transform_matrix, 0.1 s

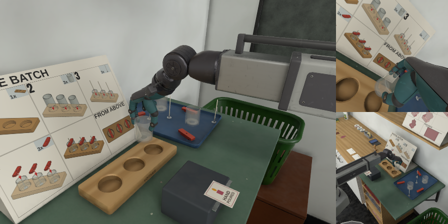R 712 -220 103, 0 -1 -100, 88 -48 0, 49, tips 15 14 122, 24 78 123, 6 79 123, -8 28 65, -17 31 56. Camera 544 349 426, 15 -89 -43, -98 -19 5
matrix: 0.476 0.880 -0.001 0.712 0.880 -0.476 -0.012 -0.220 -0.011 0.005 -1.000 0.103; gripper: 0.049; thumb: 0.015 0.014 0.122; index: 0.024 0.078 0.123; middle: 0.006 0.079 0.123; ring: -0.008 0.028 0.065; little: -0.017 0.031 0.056

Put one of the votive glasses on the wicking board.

matrix: 0.473 0.881 -0.002 0.721 0.881 -0.473 -0.007 -0.166 -0.007 0.002 -1.000 0.106; gripper: 0.035; thumb: 0.016 0.029 0.119; index: 0.023 0.069 0.122; middle: 0.006 0.070 0.121; ring: -0.008 0.029 0.064; little: -0.016 0.030 0.058
